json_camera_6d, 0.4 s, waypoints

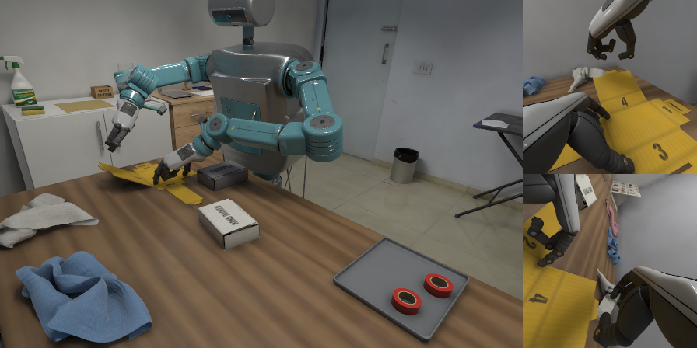R -405 -64 849, -51 84 19, 22 34 -91, 18, tips 17 23 106, 17 68 107, 6 44 74. L -268 9 931, -40 60 70, 73 -26 63, 54, tips 16 1 125, 15 -94 126, 6 -44 74. Base. Camera 408, 3 -91 -40
{"right": {"position": [-0.405, -0.064, 0.849], "rotation": [0.829, 0.426, 0.363, 0.224, 0.341, -0.913], "gripper": 0.018, "thumb": [0.017, 0.023, 0.106], "index": [0.017, 0.068, 0.107], "middle": [0.006, 0.044, 0.074]}, "left": {"position": [-0.268, 0.009, 0.931], "rotation": [-0.558, -0.761, 0.331, 0.729, -0.259, 0.634], "gripper": 0.054, "thumb": [0.016, 0.001, 0.125], "index": [0.015, -0.094, 0.126], "middle": [0.006, -0.044, 0.074]}, "base": [0.000, 0.000, 0.000]}

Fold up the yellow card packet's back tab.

{"right": {"position": [-0.417, -0.047, 0.849], "rotation": [0.921, 0.369, 0.124, -0.033, 0.393, -0.919], "gripper": 0.019, "thumb": [0.017, 0.023, 0.107], "index": [0.016, 0.071, 0.108], "middle": [0.006, 0.044, 0.074]}, "left": {"position": [-0.268, 0.015, 0.934], "rotation": [-0.564, -0.756, 0.331, 0.725, -0.262, 0.637], "gripper": 0.051, "thumb": [0.012, -0.003, 0.125], "index": [0.013, -0.093, 0.125], "middle": [0.006, -0.044, 0.074]}, "base": [0.000, 0.000, 0.000]}
